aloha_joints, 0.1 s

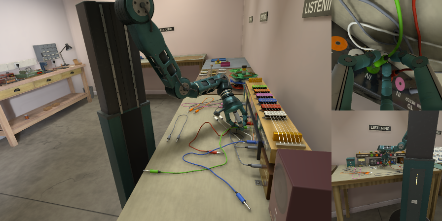R joints -81 21 70 -50 -106 -49, 272 393 43, 37 16 -92, -63 77 -12, 18, tips 0 -21 152, 13 8 152, -13 8 152. Torso joints 811. Base. Camera 675 -410 505, -71 59 -38, 67 74 -10
[-1.420, 0.361, 1.222, -0.869, -1.846, -0.847, 0.12, 0.000, -0.021, 0.152, 0.013, 0.008, 0.152, -0.013, 0.008, 0.152, 0.811, 0.000, 0.000, 0.000]

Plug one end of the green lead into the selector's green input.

[-1.420, 0.361, 1.221, -0.868, -1.845, -0.847, 0.09, 0.000, -0.020, 0.152, 0.009, 0.005, 0.152, -0.009, 0.006, 0.152, 0.811, 0.000, 0.000, 0.000]
